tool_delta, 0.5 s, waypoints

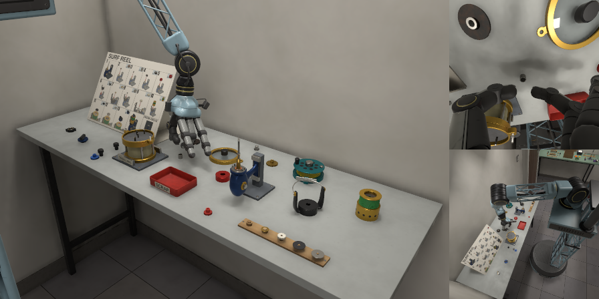R -152 569 1203, -12 98 -15, 58 -6 -81, 25, tips 0 -25 157, 30 125 157, 0 23 160, -30 125 157. Base. Camera 619, 0 44 90, 100 0 0

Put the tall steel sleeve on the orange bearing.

R508497544500500500499t500501500i500500500m500500500r500500500 B500500500
